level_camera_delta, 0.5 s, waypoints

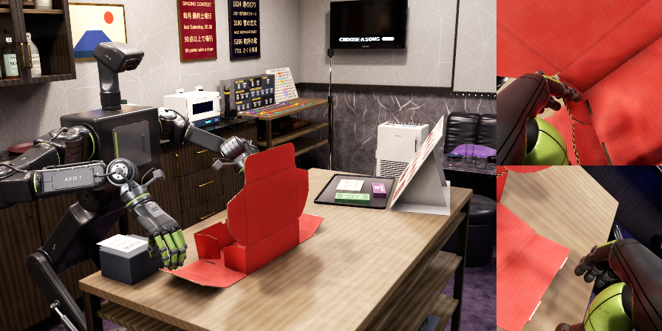R -206 502 1115, -1 100 -1, 84 0 -54, 60, tips 15 9 125, 21 84 125, 4 84 126, -13 85 122, -28 87 109. L 35 522 1446, 8 100 -4, -79 9 61, 96, tips 15 32 109, 21 -99 126, 4 -122 117, -12 -104 122, -28 -102 103. Base. Camera 592, -1 25 97, 100 3 0

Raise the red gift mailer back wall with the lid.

R501500500500500500500t500500500i500500500m500499500r500500500l500500500 L505505497502500503499t500499501i500501500m500510504r500500500l500500500 B500500500
